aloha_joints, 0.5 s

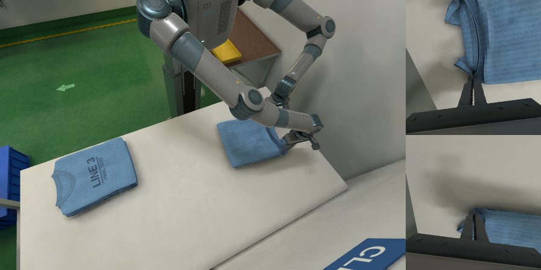R joints 68 -10 -101 42 79 -69 81, 660 110 24, 0 0 -100, -42 -91 0, 5. L joints 62 42 -102 114 57 -72 55, 452 201 25, -1 0 -100, -42 -91 0, 5. Torso joints 855. Base. Camera 664 -541 921, -35 34 -87, 64 76 5
[1.085, 0.740, -1.785, 1.997, 0.996, -1.258, 0.959, 0.04, 1.185, -0.173, -1.756, 0.736, 1.386, -1.213, 1.409, 0.04, 0.855, 0.000, 0.000, 0.000]

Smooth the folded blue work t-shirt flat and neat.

[1.083, 0.740, -1.785, 1.995, 0.996, -1.255, 0.957, 0.00, 1.184, -0.174, -1.755, 0.734, 1.387, -1.215, 1.407, 0.00, 0.855, 0.000, 0.000, 0.000]
